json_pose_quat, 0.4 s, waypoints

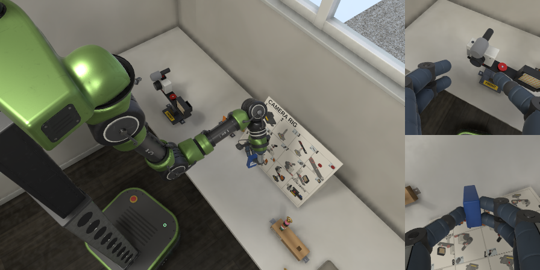R 462 -440 1047, -1 0 -100, 51 86 -1, 14, tips 0 -15 144, 12 15 146, -12 16 146. L 419 174 1141, 76 11 -64, 14 -99 0, 53, tips 0 36 146, 12 -35 146, -12 -35 147. Base. Camera -109 -628 2124, 42 32 -85, 62 -79 0
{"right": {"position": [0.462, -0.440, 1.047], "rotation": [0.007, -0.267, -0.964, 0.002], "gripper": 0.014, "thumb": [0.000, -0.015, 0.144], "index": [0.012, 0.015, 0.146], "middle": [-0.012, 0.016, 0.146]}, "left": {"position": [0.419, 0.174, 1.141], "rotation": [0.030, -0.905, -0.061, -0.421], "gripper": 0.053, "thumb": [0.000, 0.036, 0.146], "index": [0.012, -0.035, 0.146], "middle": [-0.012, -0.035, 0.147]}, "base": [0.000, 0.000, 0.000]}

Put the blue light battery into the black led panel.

{"right": {"position": [0.519, -0.317, 1.085], "rotation": [0.009, -0.011, -1.000, 0.001], "gripper": 0.000, "thumb": [0.000, 0.007, 0.133], "index": [0.012, -0.005, 0.137], "middle": [-0.012, -0.004, 0.137]}, "left": {"position": [0.418, 0.174, 1.141], "gripper": 0.054}}
